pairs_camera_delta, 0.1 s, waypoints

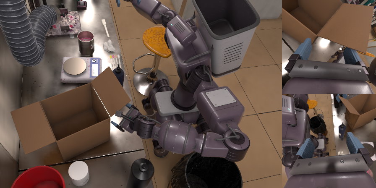R -62 -466 1250, 19 98 -4, -96 18 -21, 94. L -90 97 1141, -64 -26 72, 57 -79 23, 94. Camera 1274, 12 -56 -82

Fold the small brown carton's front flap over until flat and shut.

R: position x=-1 y=+0 z=-1 rotation rx=+0.0 ry=+0.1 rz=-0.3 | L: position x=-13 y=-8 z=-25 rotation rx=-0.3 ry=-0.5 rz=+0.1 grip=+1
